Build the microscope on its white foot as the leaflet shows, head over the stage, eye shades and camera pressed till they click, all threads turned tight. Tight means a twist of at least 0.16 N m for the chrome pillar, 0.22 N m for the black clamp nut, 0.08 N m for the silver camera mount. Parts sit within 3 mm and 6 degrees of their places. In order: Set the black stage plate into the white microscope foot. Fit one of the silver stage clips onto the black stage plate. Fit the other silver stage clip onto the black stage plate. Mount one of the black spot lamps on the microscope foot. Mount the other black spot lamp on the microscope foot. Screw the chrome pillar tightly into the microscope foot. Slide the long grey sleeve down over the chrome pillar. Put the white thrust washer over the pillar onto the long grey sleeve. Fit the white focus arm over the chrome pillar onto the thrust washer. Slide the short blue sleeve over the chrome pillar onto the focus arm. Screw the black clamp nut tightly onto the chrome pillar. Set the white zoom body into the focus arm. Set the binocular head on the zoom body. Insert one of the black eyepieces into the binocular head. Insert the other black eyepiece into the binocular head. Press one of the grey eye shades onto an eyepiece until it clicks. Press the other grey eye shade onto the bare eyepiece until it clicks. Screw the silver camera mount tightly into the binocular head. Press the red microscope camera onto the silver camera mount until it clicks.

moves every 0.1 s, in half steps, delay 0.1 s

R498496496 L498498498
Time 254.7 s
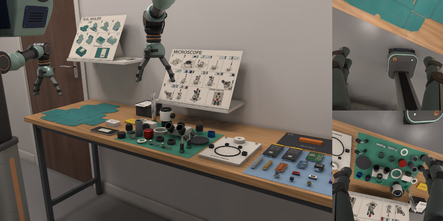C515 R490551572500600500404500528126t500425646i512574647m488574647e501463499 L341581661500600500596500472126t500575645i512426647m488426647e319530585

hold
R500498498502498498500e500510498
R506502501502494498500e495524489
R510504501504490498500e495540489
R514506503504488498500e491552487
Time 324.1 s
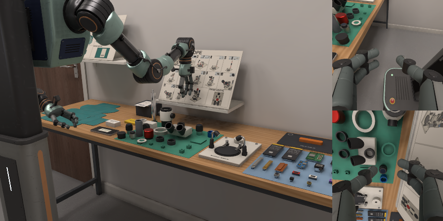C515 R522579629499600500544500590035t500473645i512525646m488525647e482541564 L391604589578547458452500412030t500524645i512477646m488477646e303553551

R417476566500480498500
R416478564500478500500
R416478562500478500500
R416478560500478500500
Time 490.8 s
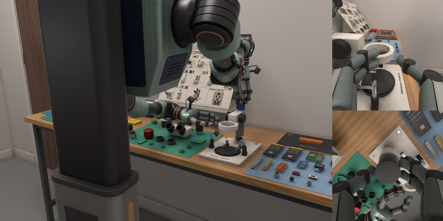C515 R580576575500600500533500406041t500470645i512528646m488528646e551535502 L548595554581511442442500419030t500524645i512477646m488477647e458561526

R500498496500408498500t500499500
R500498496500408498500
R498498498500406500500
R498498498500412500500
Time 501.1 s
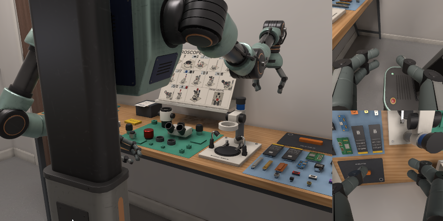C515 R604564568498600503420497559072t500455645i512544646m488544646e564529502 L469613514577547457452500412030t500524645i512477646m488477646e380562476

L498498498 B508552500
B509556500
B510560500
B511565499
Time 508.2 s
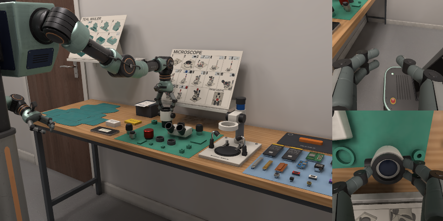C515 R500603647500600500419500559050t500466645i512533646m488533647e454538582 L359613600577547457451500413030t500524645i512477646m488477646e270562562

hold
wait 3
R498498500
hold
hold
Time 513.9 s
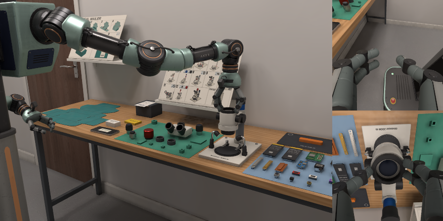C515 R562579550499600502418498557050t500466645i512533646m488533647e488524523 L359613600577547457451500413030t500524645i512477646m488477646e270562562

hold
R496496500t500529491i500476493m500475493
Rt500510498i500492498m500491498
Rt500499500i500501500m500501500
Rt500498500i500502500m500502500
Rt500497500i500503500m500503500
Rt500497500i500504500m500504500
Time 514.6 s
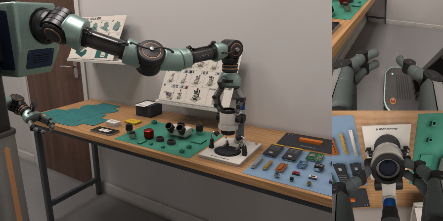C515 R562579550499600502418498557055t500463645i512535646m488536647e488524523 L359613600577547457451500413030t500524645i512477646m488477646e270562562

Rt500489500i500512500m500511500
Rt500490500i500510500
Rt500493500m500507500
hold
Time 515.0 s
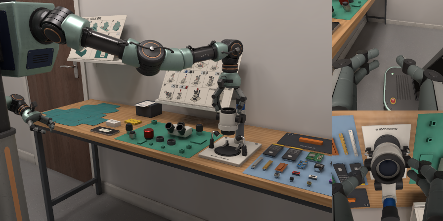C515 R562579550499600502418498557074t500454645i512544647m488545647e488524523 L359613600577547457451500413030t500524645i512477646m488477646e271562562

hold
hold
R491476507t500492500i500508500m500508500
R482456516t500484500i500517500m500516500
R462452539500500498500t500482500i500520500m500520499
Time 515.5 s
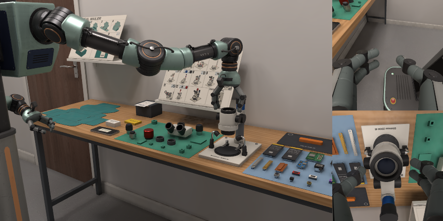C515 R562577551499600502418498557083t500449645i512549647m488549647e488524522 L359613600577547457451500413030t500524645i512477646m488477646e271562562

R442462563t500487500m500515499
R431476576t500492500
R426484583m500503500
R428498584
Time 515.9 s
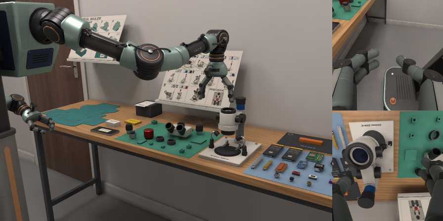C515 R550570565500600501418499557117t500433645i512566647m488567646e486527519 L359613599577547457451500413030t500524645i512477646m488477646e271562562

R428510580500498500500
R428522578
R431532576
R437544572
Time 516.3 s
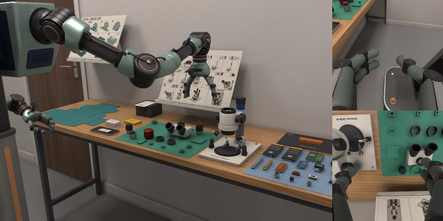C515 R535573582500600501417500556118t500432645i512566647m488567646e483536525 L359613600577547457451500413030t500524645i512477646m488477646e271562562

R437552570
R439558569
R444564565498498500500
R446566559
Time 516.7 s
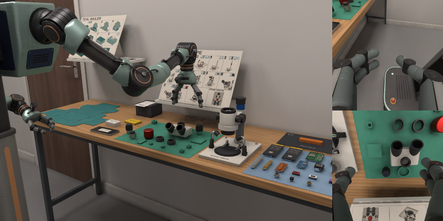C515 R523585597500600501417499556118t500432645i512567647m488567647e475546535 L359613600577547457451500413030t500524645i512477646m488477646e271562562

R451564554
R464556539
R478542522
R489522509
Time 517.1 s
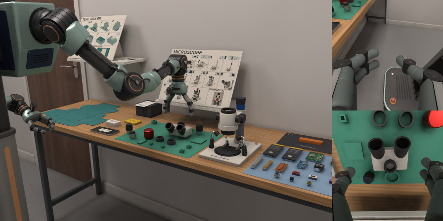C515 R514598607500600500417500556118t500432645i512567647m488567647e466553545 L359613600577547457451500413030t500524645i512477646m488477646e271562562

R496506502
hold
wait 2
R500498498
R502498496
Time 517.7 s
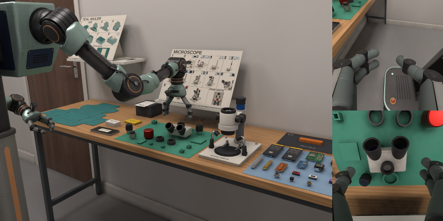C515 R514600608500600500417500556118t500432645i512567647m488567647e464554546 L359613600577547457451500413030t500524645i512477646m488477646e270562562

hold
hold
hold
R498520500
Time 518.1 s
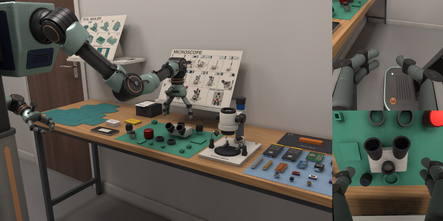C515 R514601607500600500417500556118t500432645i512567647m488567647e465554546 L359613600577547457451500413030t500524645i512477646m488477646e271562562

R498544500
R498560500
R498560500
R498556500
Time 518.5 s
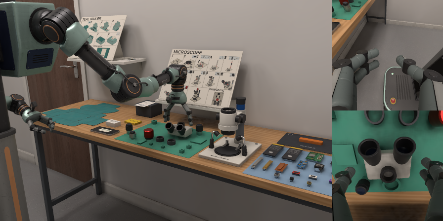C515 R514610607500600500417500556118t500432645i512567647m488567647e463555547 L359613600577547457451500413030t500524645i512477646m488477646e271562562

R498546500
R498524500
hold
R498498498
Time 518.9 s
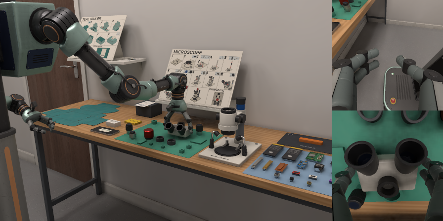C515 R514618608500600500417500556118t500432645i512567647m488567647e461556548 L359613600577547457451500413030t500524645i512477646m488477646e271562562

hold
Rt500505500i500496500m500496500
Rt500506500i500495500m500495500
Ri500495500m500495500
Rt500503500i500495500m500495500
Ri500495500m500495500
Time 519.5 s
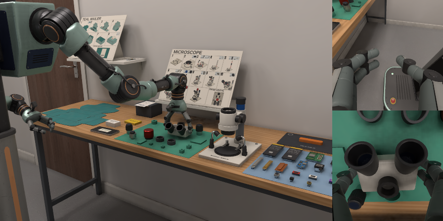C515 R514618608500600500417500556107t500438646i512561647m488562647e461556548 L359613600577547457451500413030t500524645i512477646m488477646e271562562

Rt500502500i500495500m500495500
Rt500502500i500495500m500495500
Rt500503500i500499500m500495500
Rt500506501i500494501m500494501
Rt500523501i500482501m500482501
Rt500539498i500469500m500470500
Rt500543496i500466498m500467499
Rt500545494i500464497m500465497
hold
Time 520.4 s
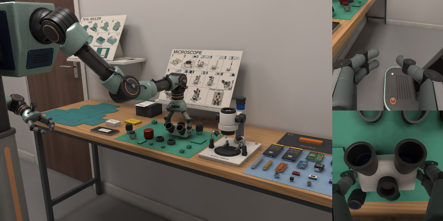C515 R514618608500600500417500556097t500441646i512556647m488556647e461556548 L359613600577547457451500413030t500524645i512477646m488477646e271562562

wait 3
R498484498
R500468496
R509446487
R519428474
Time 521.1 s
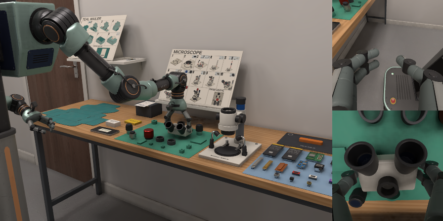C515 R514616607500600500417500556097t500442646i512556647m488556647e461556547 L359613600577547457451500413030t500524645i512477646m488477646e271562562

R532414459
R539410449
R544410444500502500500
R544414442
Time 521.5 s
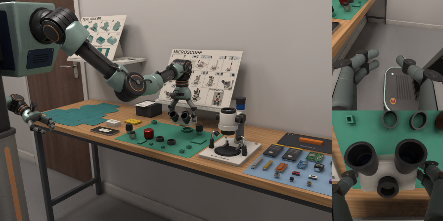C515 R520600600500600500417500556097t500442646i512556647m488556647e468552540 L359613600577547457451500413030t500524645i512477646m488477646e270562562

R546414438
R546414436
R548418434500502500500
R553424431
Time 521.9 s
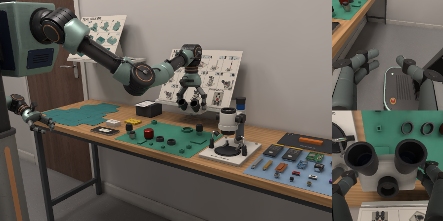C515 R530583587500600500417500556097t500442646i512556647m488556647e478543530 L359613600577547457451500413030t500524645i512477646m488477646e270562562

R555434429
R557438425500502498500
R560448419
R562456416
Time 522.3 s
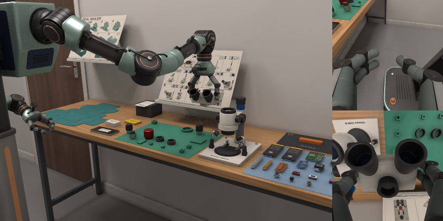C515 R543569572500600500418500558097t500442646i512556647m488556647e485531521 L359613600577547457451500413030t500524645i512477646m488477646e270562562

R564470416
R562480418
R548496434498502500500
R530506459
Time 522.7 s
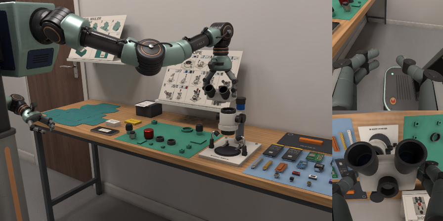C515 R557564555500600501418499558097t500442646i512556647m488556647e488522517 L359613599577547457451500413030t500524645i512477646m488477646e270562562

R512506481
hold
R496494500500500498500
hold
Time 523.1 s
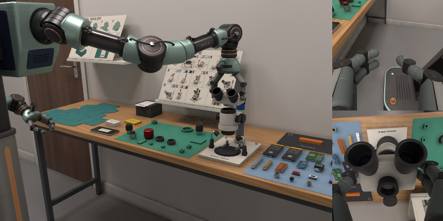C515 R561565549499600500419499558097t500442646i512556647m488556647e489521518 L359613600577547457451500413030t500524645i512477646m488477646e270562562

hold
hold
hold
R494494501
hold
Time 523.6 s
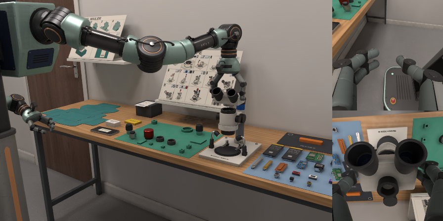C515 R561565549500600500419500559097t500442646i512556647m488556647e489521518 L359613600577547457451500413030t500524645i512477646m488477646e270562562

R494492499
hold
hold
hold
R496506500
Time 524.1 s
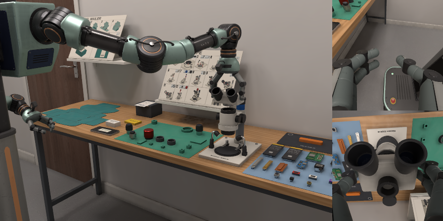C515 R561565549500600500419500558097t500442646i512556647m488556647e489521518 L359613599577547457451500413030t500524645i512477646m488477646e270562562

R496516500502500498500
R496518498
R498514498
R496512500
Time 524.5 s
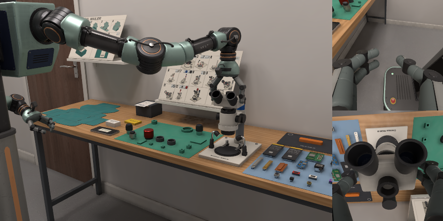C515 R561569549500600501419500558097t500442646i512556647m488556647e488522517 L359613600577547457451500413030t500524645i512477646m488477646e270562562

R496512500
R496506500
hold
hold
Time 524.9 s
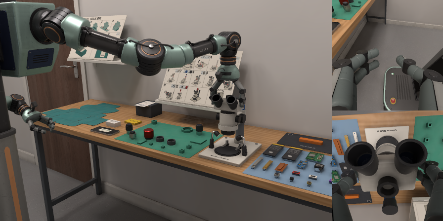C515 R561572549501600501419500559097t500442646i512556647m488556647e488523517 L359613600577547457451500413030t500524645i512477646m488477646e270562562

hold
R496498500t500523500i500482500m500482500
Rt500499500i500500501m500500501
Rt500499500i500501500m500501500
Rt500498500i500503500m500503500
Rt500497500i500503500m500503500
Rt500492500i500508500m500508500
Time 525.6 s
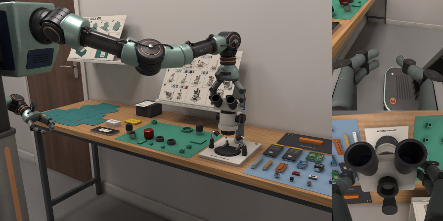C515 R561572549500600501419500558103t500439645i512558647m488558647e488523517 L359613600577547457451500413030t500524645i512477646m488477646e271562562

Rt500488500i500512500m500511500
Rt500492500i500508500
Rt500497500i500504500m500504500
Rt500501500
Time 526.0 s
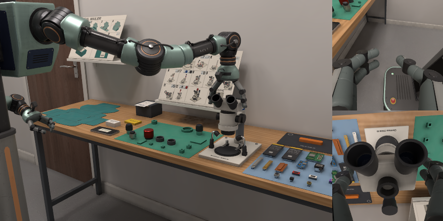C515 R561572549501600501419500558124t500428645i512569647m488569647e488523517 L359613600577547457451500413030t500524645i512477646m488477646e271562562

hold
hold
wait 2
R498478498t500509500i500492500m500492500
R498458498t500513500i500488500m500488500
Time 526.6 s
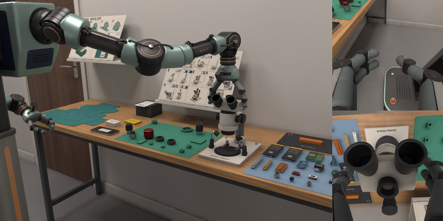C515 R561572549500600501419500558124t500429645i512570647m488570647e488523517 L359613600577547457451500413030t500524645i512477646m488477646e271562562

R496444500i500489500m500489500
R496440500t500508500i500489500m500489500
R496444498t500505500i500489500m500489500
R496458498t500505500i500489500m500489500
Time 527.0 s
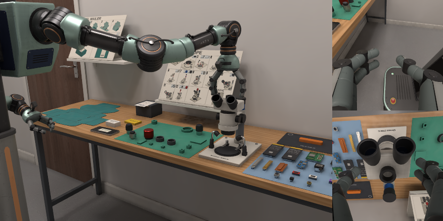C515 R561561549501600501419500558096t500443645i512555647m488555647e489520517 L359613600577547457451500413030t500524645i512477646m488477646e271562562

R496476500t500505500i500489500m500489500
Rt500507500i500489500m500489500
Rt500508500i500489500m500488500
Rt500509500i500488500m500488500
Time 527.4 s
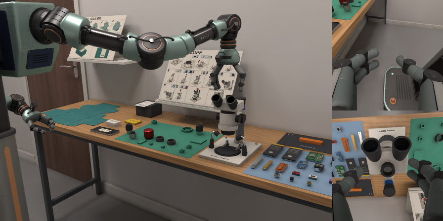C515 R561557549501600501419500558076t500449646i512542647m488542647e490518518 L359613600577547457451500413030t500524645i512477646m488477646e271562562

Rt500509500i500494500m500495500
Rt500509500i500495500m500495500
Rt500510500i500496500m500496500
R498494500t500503499i500496499m500496499 L498496500
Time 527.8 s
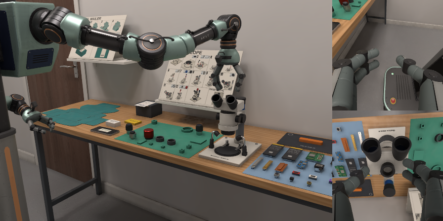C515 R561557549501600501419500558057t500460646i512534647m488534647e490518518 L359613600577547457451500413030t500524645i512477646m488477646e271562562

R498484500t500515497i500485497m500486497e500488500 L498486500e500488500
R496470498t500505500i500499500m500499500e500472498 L496472498e500472500
R496456498t500512499i500492499m500492499e500460498 L496460498e500460500
R496448498t500498501i500506501m500506501e500456502 L496450500e496456500
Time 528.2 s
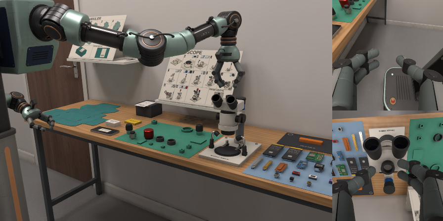C515 R561553549501600501419500558039t500470644i512526646m488526646e490515518 L359608599577547457451500413030t500524645i512477646m488477646e270559562

R496444500t500497501m500504501e502454504 L498446500e496456502
R498450500e500458502 L498452500e498458500
R498454500e500458502 L498456500e500458500
R496458500m500501500e500460500 L498458500e500458500
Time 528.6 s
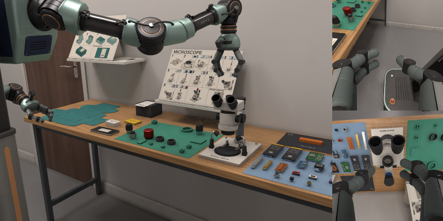C515 R561543549501600501419500558045t500468645i512530646m488530647e490506518 L359598600577547457451500413030t500524645i512477646m488477646e270550562

R496454500e500458500 L498456500e500458500
R496456498e500460500 L496460498e500458500
R496458498e500460500 L496460498e500460500
R496458500e500460500 L496462500e502460500
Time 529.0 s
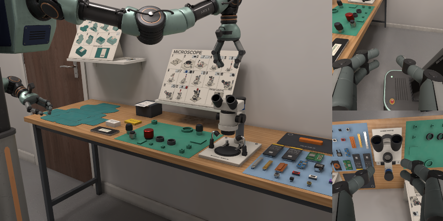C515 R561534549500600501419500558046t500468646i512530646m488531647e490497518 L359589599577547457451500413030t500524645i512477646m488477646e270541562

R498456500e500458500 L498458500e502458500
R496456500e500458500 L498458500e502458500
R496458500e500458498 L498460500e502458500
R496468498e498462498 L496470500e506460499
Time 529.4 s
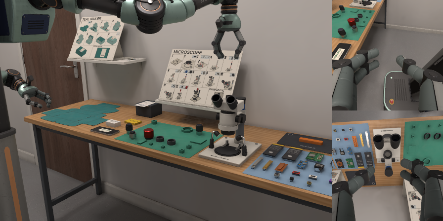C515 R561525549501600501419500558046t500468646i512531646m488531647e490488518 L359581600577547457451500413030t500524645i512477646m488477646e270532562

R496480498 L496482498e504476498
hold
R496496500
hold
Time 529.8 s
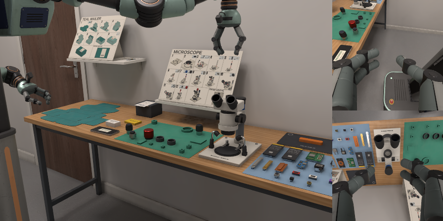C515 R561523549501600501419500558046t500468646i512531646m488531647e490483518 L359578599577547457451500413030t500524645i512477646m488477646e271527562

hold
R494498501
R479508510
R462522522
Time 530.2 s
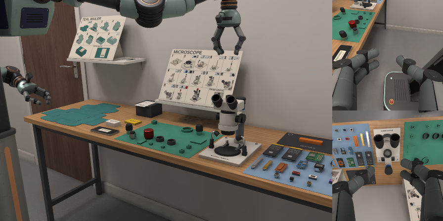C515 R560523550501600501419500558046t500468646i512531646m488531647e490484518 L359578599577547457451500413030t500524645i512477646m488477646e270527562

R442538535
R430548544
R421554549
R421552551
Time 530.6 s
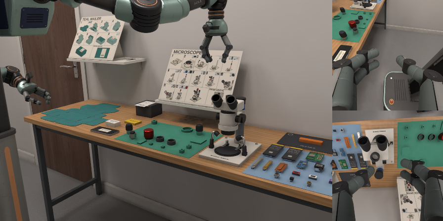C515 R548532558501600501419501558046t500468646i512531646m488531647e487487510 L359578599577547457451500413030t500524645i512477646m488477646e270527562

R423552551
R425554551
R423554551
R423554551
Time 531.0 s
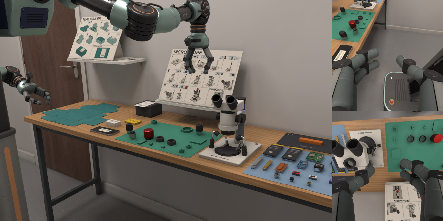C515 R533544569501600501419500558046t500468646i512531646m488531647e483494507 L359578599577547457451500413030t500524645i512477646m488477646e271527562

R425552549
R423554551
R423552549
R423554549
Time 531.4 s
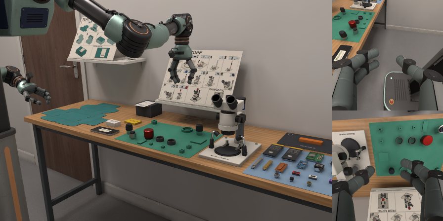C515 R517556579501600501419500558046t500468646i512531646m488531647e477507511 L359578599577547457451500413030t500524645i512477646m488477646e271527562

R425552549
R423554551
R423554551
R423552549
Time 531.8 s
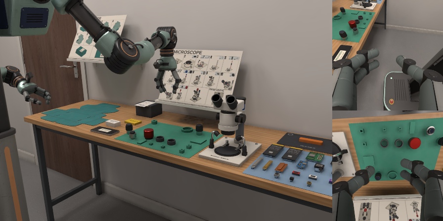C515 R501568590501600501419500558046t500468646i512531646m488531647e465522520 L359578599577547457451500413030t500524645i512477646m488477646e271527562

R423552549
R425552549
R427554547500500500500
R425556549
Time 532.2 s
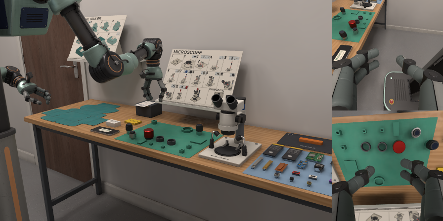C515 R486579601501600501419500558046t500468646i512531646m488531647e449532531 L359578600577547457451500413030t500524645i512477646m488477646e271527562

R425554549
R423552549500500500500
R425554549
R425556549
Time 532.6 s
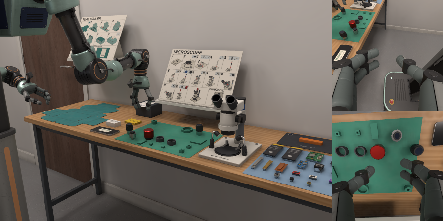C515 R470592612500600500419500558046t500468646i512531646m488531647e432537541 L359578600577547457451500413030t500524645i512477646m488477646e271527562

R429552546
R434552542
R451548531
R468540519
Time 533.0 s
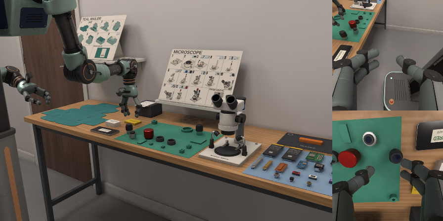C515 R455603621500600500419500558046t500468646i512531646m488531647e420537550 L359578600577547457451500413030t500524645i512477646m488477646e271527562

R485522507
R496506500
hold
hold
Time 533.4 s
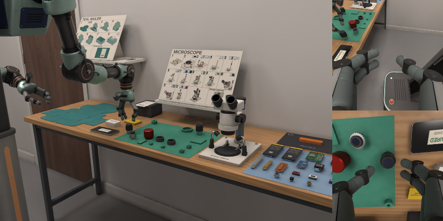C515 R453608623500600500419500559046t500468646i512531646m488531647e417536553 L359578600577547457451500413030t500524645i512477646m488477646e270527562

hold
hold
R502498498
R504500496
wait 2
